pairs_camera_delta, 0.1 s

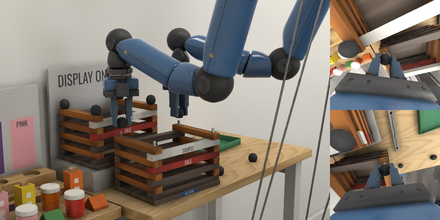R 44 7 1630, 1 98 19, 74 -13 65, 28. L -123 31 1482, 1 98 19, 97 -6 23, 29. Base. Camera 1323, -1 -98 -19

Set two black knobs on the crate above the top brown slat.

R: position x=+0 y=-1 z=+0 rotation rx=+0.0 ry=-1.3 rz=-0.3 grip=-28 | L: position x=-2 y=+3 z=-1 rotation rx=+0.0 ry=-2.2 rz=+0.0 grip=-28 | base forward=+0 left=+0 turn_left=+0.0
